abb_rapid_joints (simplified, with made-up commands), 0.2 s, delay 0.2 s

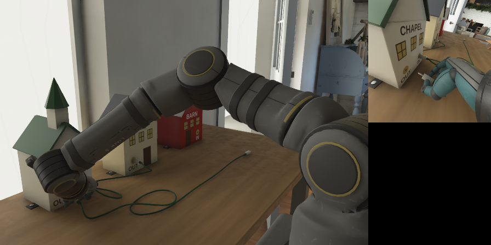R joints 17 68 48 83 74 -75 -8, 621 17 791, 56 -2 -83, -3 -100 0, 1, tips 16 29 90, 16 47 92, 5 38 53. Torso joints 506. Base. Camera 12 436 1181, 56 -79 -27, -82 -58 0
MoveAbsJ [16.8,68.3,47.8,82.8,73.7,-75.3,-7.8], v10, fine, tool0;
g_MoveTo 1.3;
Set_thumb [16.0,28.7,89.7];
Set_index [15.6,47.3,91.5];
Set_middle [5.4,37.9,52.6];
Set_torso [505.8];
Set_base [0.0,0.0,0.0];

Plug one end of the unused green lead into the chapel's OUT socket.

MoveAbsJ [14.6,71.5,47.8,73.3,76.0,-73.7,-18.0], v200, fine, tool0;
g_MoveTo 0.0;
Set_thumb [19.5,50.6,76.6];
Set_index [20.5,26.4,73.6];
Set_middle [5.4,38.0,52.0];
Set_base [-0.1,0.0,0.0];
